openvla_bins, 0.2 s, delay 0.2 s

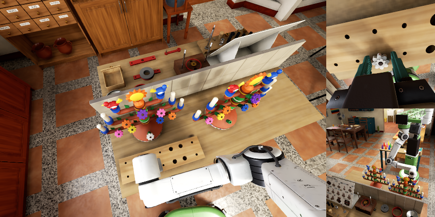R -51 273 619, 0 42 91, 96 -26 12, 46. Base. Head -6 65. Camera 717, 0 -42 -91

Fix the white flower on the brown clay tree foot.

128 128 128 128 128 128 81 128 128 128 128 128
